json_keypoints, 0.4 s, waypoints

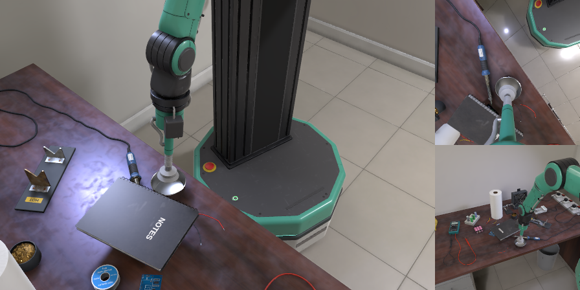R 249 -492 49, 7 -16 -99, 28 95 -13, 40. Camera 777 -700 706, -60 37 -71, 53 85 -1
{"arm": {"points": [240.3, -472.9, 167.7, 240.1, -520.3, 53.4, 257.0, -463.3, 45.5]}}

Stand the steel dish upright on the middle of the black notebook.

{"arm": {"points": [240.4, -473.9, 124.8, 240.2, -521.4, 10.6, 257.1, -464.3, 2.7]}}
